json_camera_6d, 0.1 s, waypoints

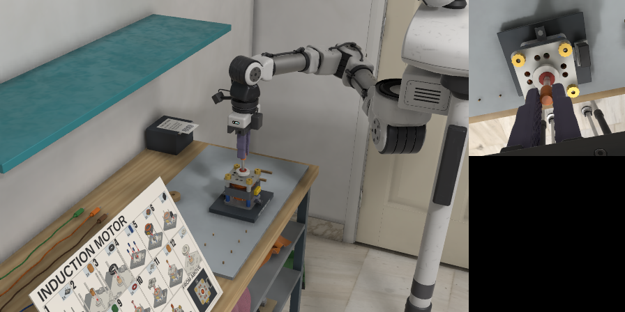R 23 -10 1642, -2 89 45, 39 -41 83, 13. Base. Camera 1733, 2 -89 -46
{"arm": {"position": [0.023, -0.010, 1.642], "rotation": [-0.921, -0.193, 0.339, 0.389, -0.407, 0.826], "gripper": 0.013}, "base": [0.000, 0.000, 0.000]}

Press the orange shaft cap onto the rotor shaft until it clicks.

{"arm": {"position": [0.023, -0.004, 1.645], "rotation": [-0.921, -0.193, 0.339, 0.389, -0.407, 0.826], "gripper": 0.000}, "base": [0.000, 0.000, 0.000]}
